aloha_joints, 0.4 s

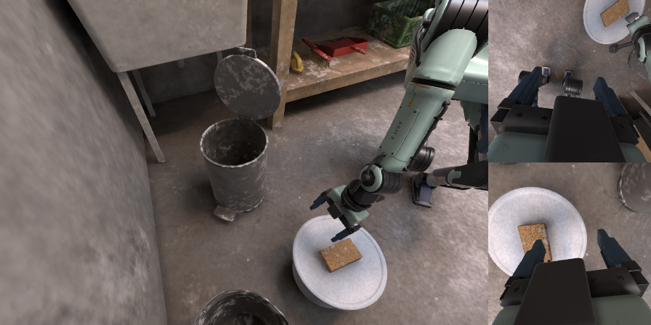R joints 1 67 -17 69 -44 24 70, 460 -304 291, 14 -28 -95, -64 -76 13, 94. L joints -45 37 -14 91 -20 54 43, 360 -54 599, 0 0 -100, 0 -100 0, 94. Torso joints 29. Camera 798 -385 919, -56 -29 -78, -41 91 -4
[-0.779, 0.641, -0.241, 1.583, -0.350, 0.942, 0.752, 1.00, 0.026, 1.170, -0.303, 1.197, -0.767, 0.418, 1.215, 1.00, 0.029]

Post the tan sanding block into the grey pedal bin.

[-0.779, 0.641, -0.241, 1.583, -0.350, 0.942, 0.752, 1.00, -0.013, 1.376, -0.281, 0.939, -0.696, 0.424, 1.328, 1.00, 0.029]
